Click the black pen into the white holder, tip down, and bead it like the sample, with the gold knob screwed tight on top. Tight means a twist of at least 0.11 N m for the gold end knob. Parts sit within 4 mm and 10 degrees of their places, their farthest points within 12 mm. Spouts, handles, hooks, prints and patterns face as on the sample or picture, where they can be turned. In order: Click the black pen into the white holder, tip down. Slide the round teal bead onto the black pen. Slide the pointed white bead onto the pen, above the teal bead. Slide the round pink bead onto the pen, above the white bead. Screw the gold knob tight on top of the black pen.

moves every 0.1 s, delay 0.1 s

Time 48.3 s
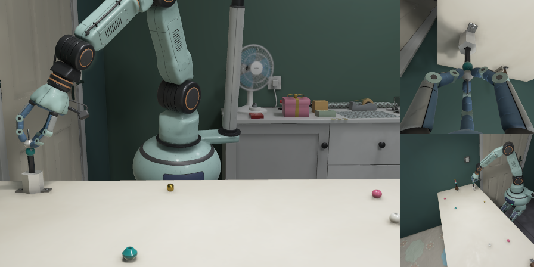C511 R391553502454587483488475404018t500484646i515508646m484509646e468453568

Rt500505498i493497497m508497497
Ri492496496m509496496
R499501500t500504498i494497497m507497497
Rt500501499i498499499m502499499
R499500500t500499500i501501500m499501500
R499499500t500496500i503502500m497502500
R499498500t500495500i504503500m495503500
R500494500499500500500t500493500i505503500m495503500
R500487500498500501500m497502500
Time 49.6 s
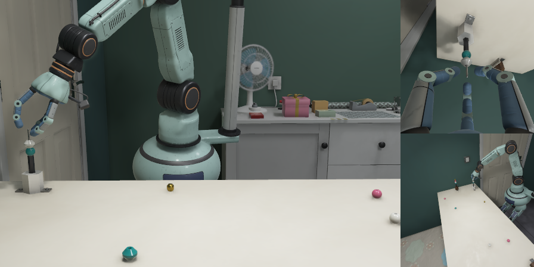C511 R392543502450584478490469405033t500476646i521512646m479512646e472450574

R537487497498491501500t500500501
R549499496500487500500
R554506496502485499500
R556508496502484498500
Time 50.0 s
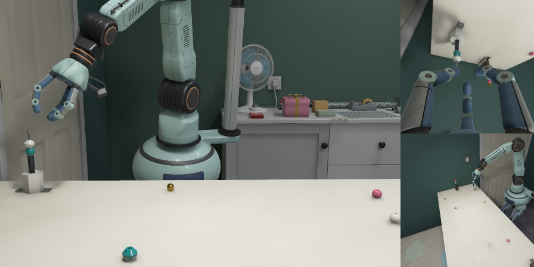C511 R407536501452582469503466406033t500476647i521512646m479512646e481446584

R556509496501483498500
R556510497501482499500
R557510496501481499500
R557510496501481498500
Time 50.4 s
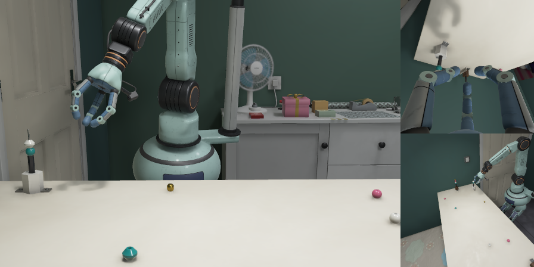C511 R431540499461583460526468409033t500476647i521512646m479512646e486444592

R556510496501481498500
R556511496501481498500
R556510496501481498500
R557510495501480499500
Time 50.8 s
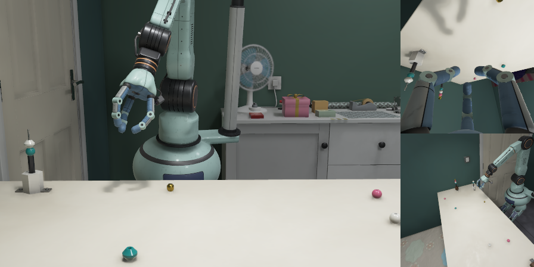C511 R459544496477584451552468421033t500476647i521512646m479512646e486443597

R557511495502480499500
R558511495502481498500
R557510495502481498500
R557510496502481499500
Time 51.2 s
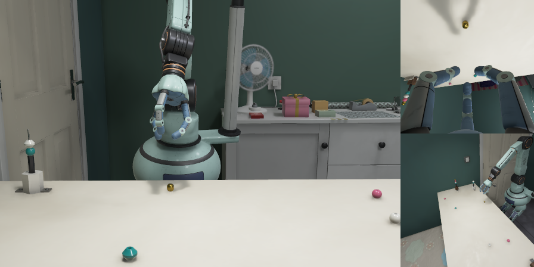C511 R481548494490585449570469436033t500476647i521512646m479512646e485444596

R558511496502481499500
R558511495502482500500
R557511495502483500500
R558511495502483500500
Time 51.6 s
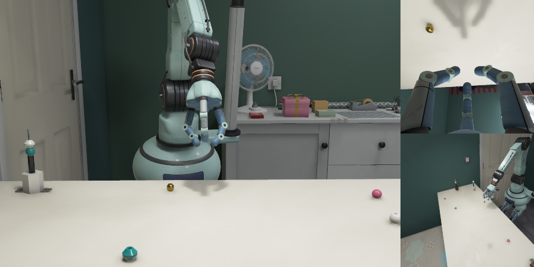C511 R508553492505587451587472459033t500476647i521512646m479512646e486445586

R558510495502483500500
R557510495502483500500
R557510495502484500500
R558511495501485501500
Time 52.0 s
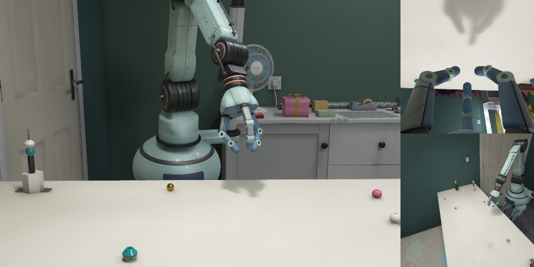C511 R530556490514588455594473478033t500476647i521512646m479512646e491448579

R557511496501486501500
R557510496500486501500
R557510495500487500500
R557511495500487500500
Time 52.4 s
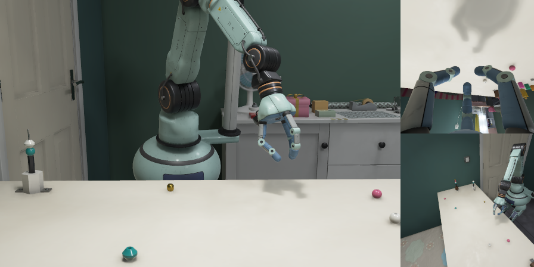C511 R555561488521589460597476498033t500476647i521512646m479512646e501454568

R556511495499487500500
R556510496498488500500
R556511496498489499500
R555512496498490499500
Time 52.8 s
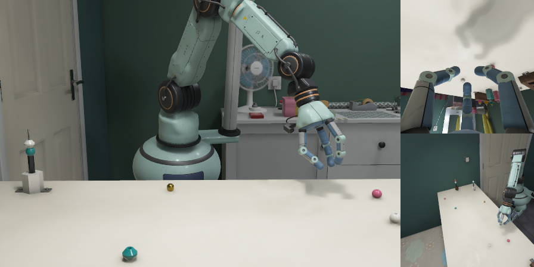C511 R580565485527589464596477516033t500476647i521512646m479512646e513462560

R549514496498492499500
R541516496499494499500
R528515498
R515511499499498499500
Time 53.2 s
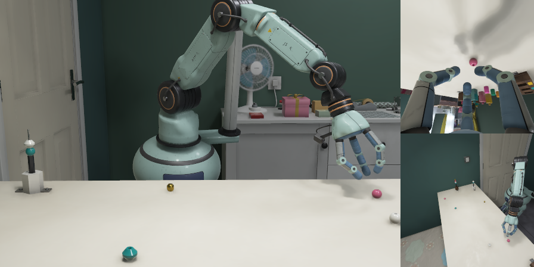C511 R603572483532589467593477529033t500476647i521512646m479512646e527475554

R506506499499499499500
R502502499
hold
hold
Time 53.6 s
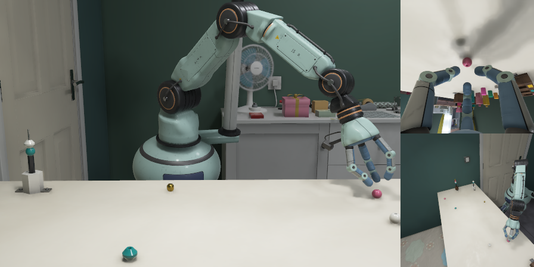C511 R606574483533588466593477530033t500476647i521512646m479512646e528477553

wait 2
R500504500
R499509500
R499514500
R500517500
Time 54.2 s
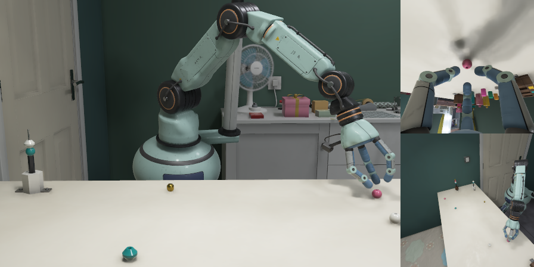C511 R606577483533588466593477530033t500476647i521512646m479512646e529478553

R500515500
R500510500
R500505500
hold
